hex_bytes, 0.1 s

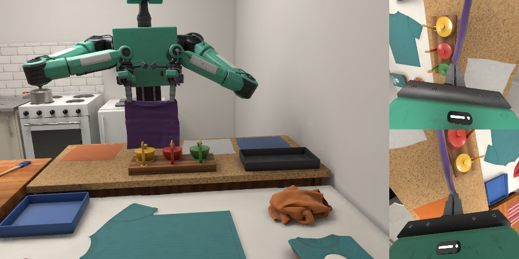R -298 237 1495, 9 94 -32, -10 -32 -94, 2. L -107 238 1476, -8 95 -30, 11 30 95, 2. Base. Camera 503, -1 25 97, 100 3 0

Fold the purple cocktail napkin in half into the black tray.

8178117DF800800800FDA7F17EB7DB80E809809FFF800800800
